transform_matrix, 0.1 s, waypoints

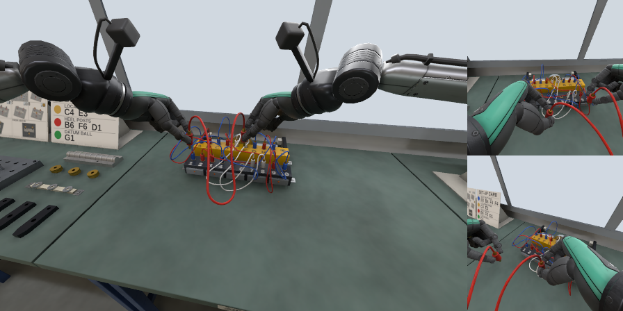R 537 -50 247, 0 61 -79, 100 0 1, 3, tips 16 34 125, 16 59 126, 7 45 64, -10 43 57, -22 41 52. L 538 85 247, -1 -61 -79, -100 0 0, 8, tips 15 -25 124, 17 -51 125, 6 -45 64, -10 -43 57, -22 -42 52. Base. Camera 191 -4 429, 81 -4 -58, -4 -100 1
right matrix: -0.006 1.000 0.004 0.537 0.790 0.002 0.612 -0.050 0.612 0.007 -0.790 0.247; gripper: 0.003; thumb: 0.016 0.034 0.125; index: 0.016 0.059 0.126; middle: 0.007 0.045 0.064; ring: -0.010 0.043 0.057; little: -0.022 0.041 0.052
left matrix: 0.001 -1.000 -0.005 0.538 -0.791 0.002 -0.612 0.085 0.612 0.005 -0.791 0.247; gripper: 0.008; thumb: 0.015 -0.025 0.124; index: 0.017 -0.051 0.125; middle: 0.006 -0.045 0.064; ring: -0.010 -0.043 0.057; little: -0.022 -0.042 0.052
base: 0.000 0.000 0.000

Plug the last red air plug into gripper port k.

right matrix: -0.011 1.000 -0.002 0.538 0.793 0.010 0.609 -0.051 0.609 0.005 -0.793 0.246; gripper: 0.000; thumb: 0.016 0.044 0.122; index: 0.018 0.049 0.123; ring: -0.010 0.043 0.056; little: -0.021 0.041 0.051
left matrix: 0.001 -1.000 -0.005 0.538 -0.791 0.002 -0.611 0.085 0.611 0.004 -0.791 0.247; gripper: 0.001; thumb: 0.016 -0.031 0.123; index: 0.018 -0.047 0.122; ring: -0.010 -0.042 0.057; little: -0.021 -0.042 0.052
base: 0.022 0.002 -0.143
